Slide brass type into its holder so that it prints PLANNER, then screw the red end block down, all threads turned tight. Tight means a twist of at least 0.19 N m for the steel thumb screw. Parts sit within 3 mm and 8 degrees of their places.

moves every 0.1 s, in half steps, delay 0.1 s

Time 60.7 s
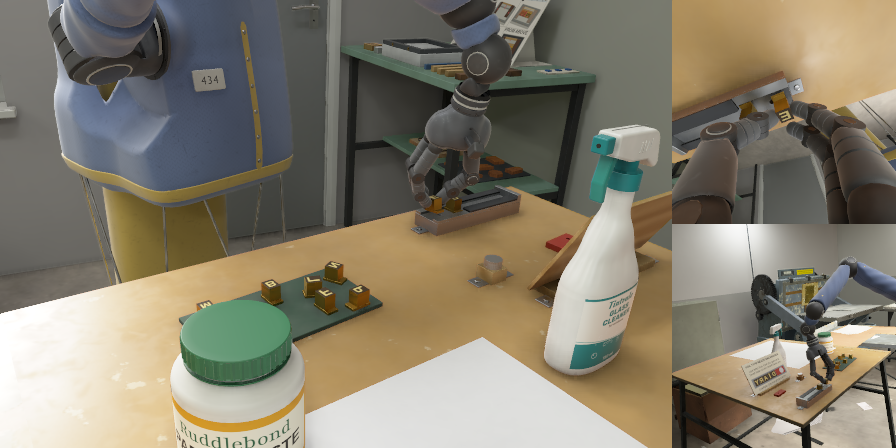C525 R548599501481596523403486482011t500482677i515517678m485515677e471466441

R498504502496506499500m500499500
R499506504496508501500
R499506504t500503499i500496499m500501500
R499506504t500502499
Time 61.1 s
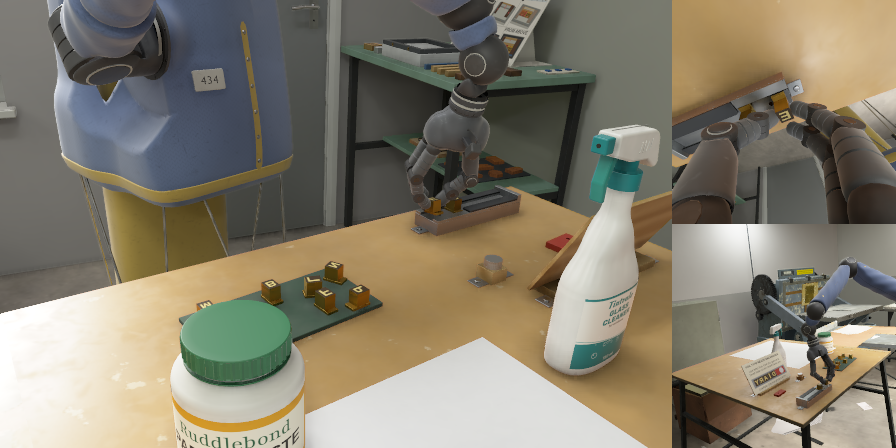C525 R548600501482596522402485486011t500482677i515517678m485514677e471466440

R498504502502500502500i500497499
R500502502507500505500t500501499
R502500500512500508500
R504502497514500509500t500503499i500496499
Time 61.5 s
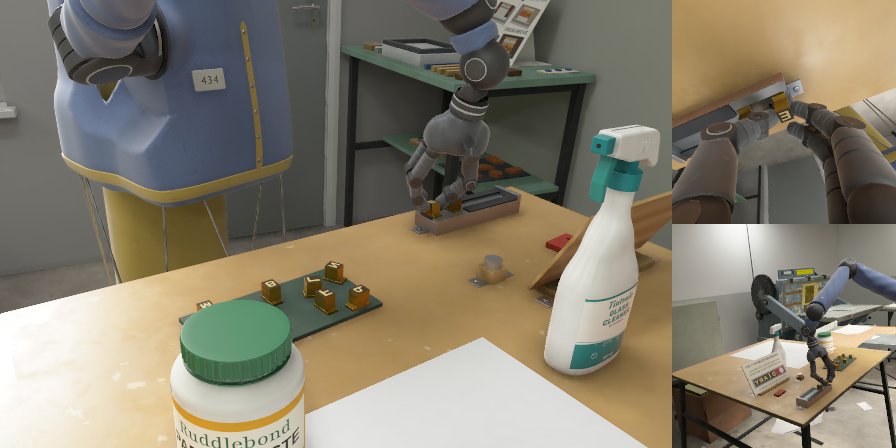C525 R548602502481595524402484486012t500482677i515517678m485515677e472468439

R504502497512500508500t500505498i500495498m500498499
R504500501507500507500t500507498i500493498m500497500
R507500507
R513500512m500498500
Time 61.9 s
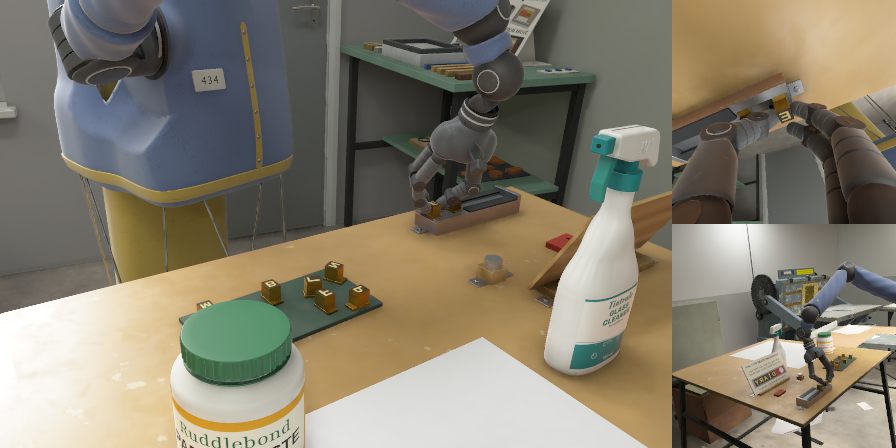C525 R548602501476592532403480484010t500483676i515517678m485514677e473472437

R522498516t500504499i500494498m500500499
R527498521t500502499i500495498m500501500
R529500523t500501499m500502500
R529498523t500501500i500496499m500503501
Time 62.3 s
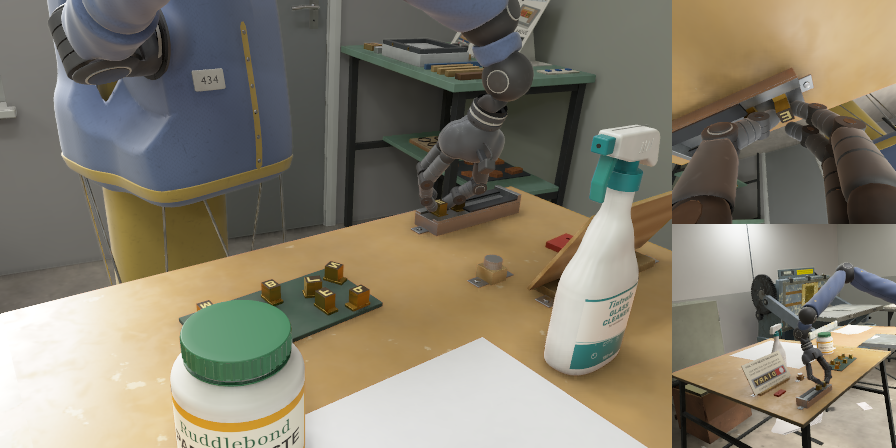C525 R553602504475591532403479484009t500483677i515517679m485513676e477473440

R527498521t500501500
R522498520t500503499i500494498m500500501
R517500515i500495498
R510500510t500502499m500499500
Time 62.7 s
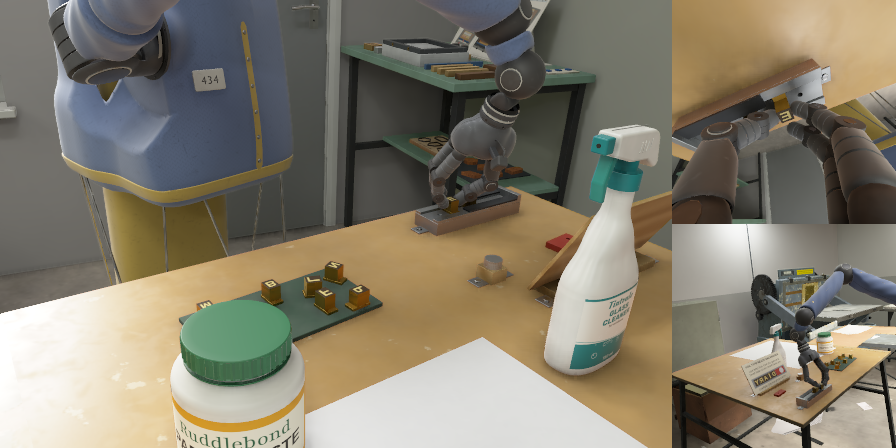C525 R558602507475591532403479484011t500483677i515517679m485515677e481474444

Rt500501500i500496499m500501500
hold
Rt500501500
Ri500497499m500501500
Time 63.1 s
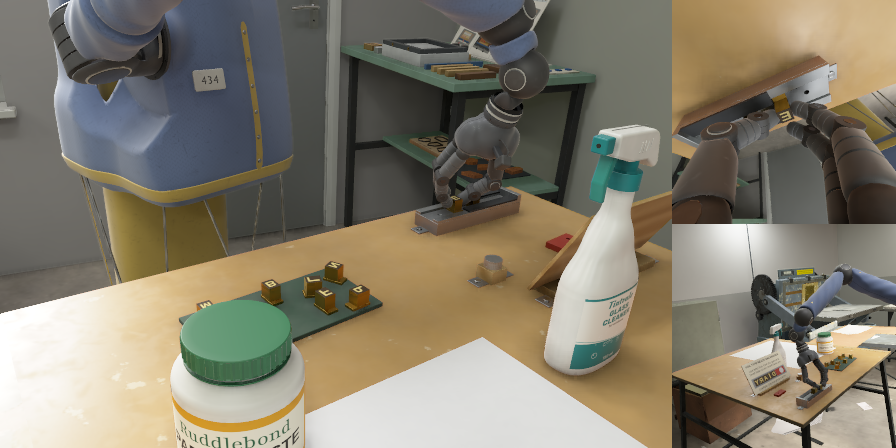C525 R560602508475591532403479484011t500483677i515517678m485515678e482475445

R498494502t500501500
R496484499
R489480496498500498500
R480486494495498497500
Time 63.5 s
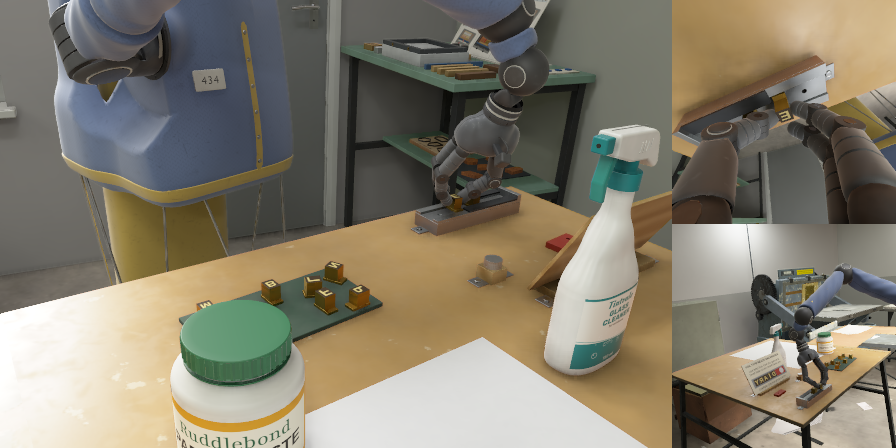C525 R559600508475591532403480484012t500482677i515517679m485516678e482474444

R473492489493498495500e481480496
R469494486493498495500e476478492
R466496484491498494500
R466498484491498494500
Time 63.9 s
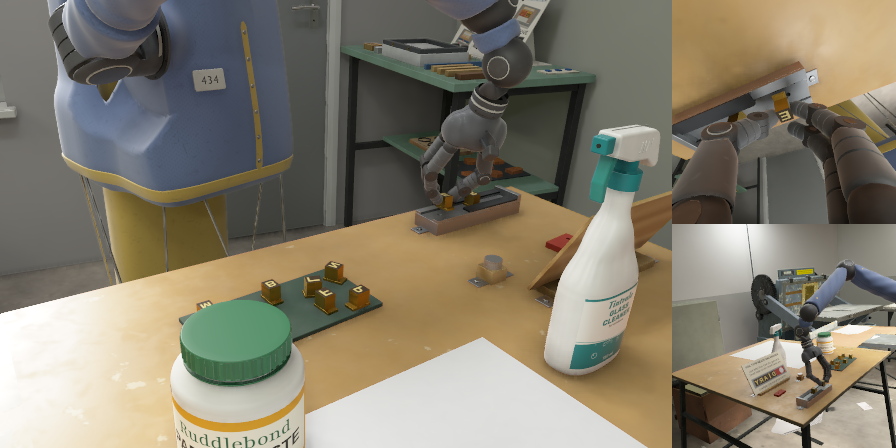C525 R553599505478594527403482484012t500482677i515517679m485516678e477469443

R471496487491500496500
R480498492493500497500
R489498498
hold
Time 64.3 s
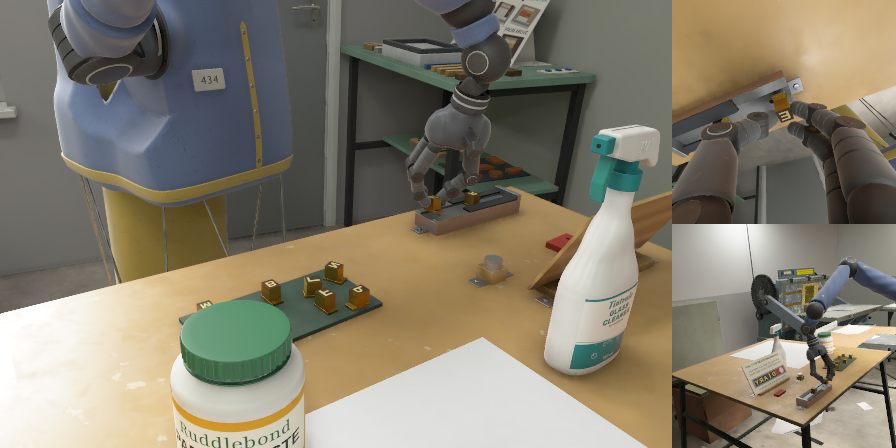C525 R548599502481596522402485484012t500482677i515517679m485516678e472466441

hold
hold
R498500502501500496500
R498504500502498491500
R498506500500498492500
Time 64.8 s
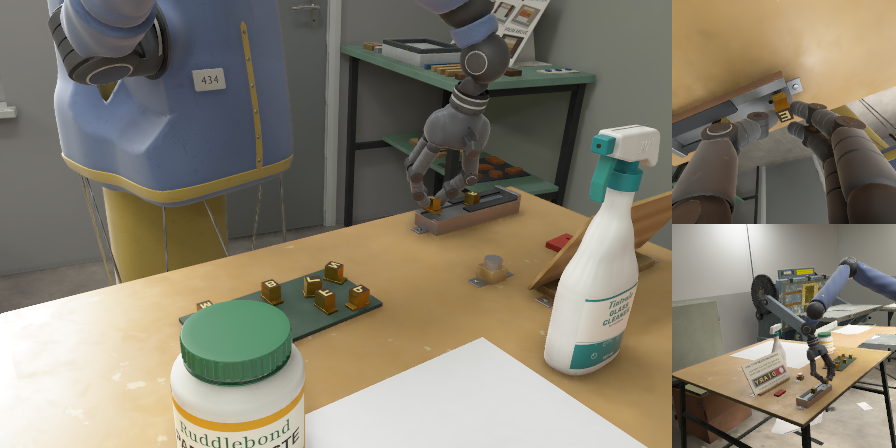C525 R548599502482596522402486484012t500482677i515517679m485516678e470466440

R498506502
R499506506502500502500
R501504504505500505500
R502502500509500506500
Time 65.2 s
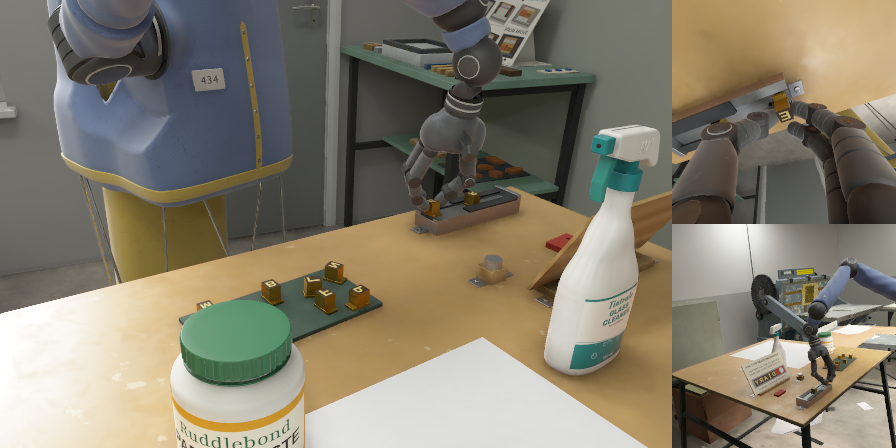C525 R547601502485596523402489483012t500482677i515517679m485516678e469467438

R504500497514500508500
R504502497514500508500
R504502499510500508500
R507500503
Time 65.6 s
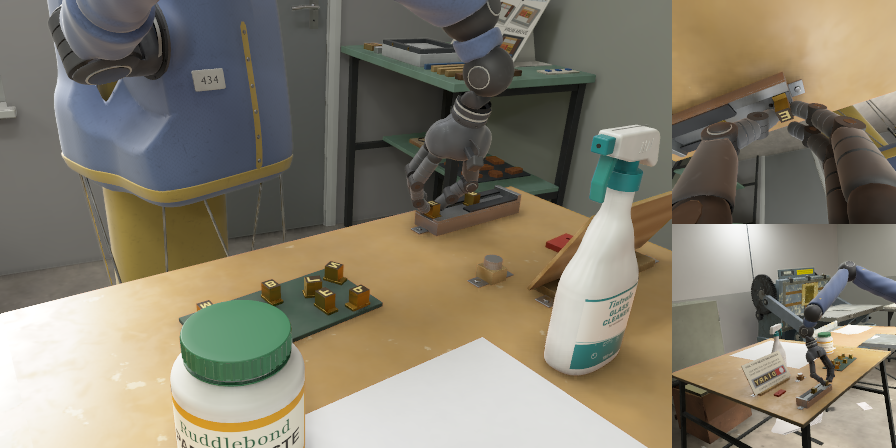C525 R548602501480593531403485482012t500482677i515517678m485516678e470472435

R510498510
R517498515
R524500520
R527498521
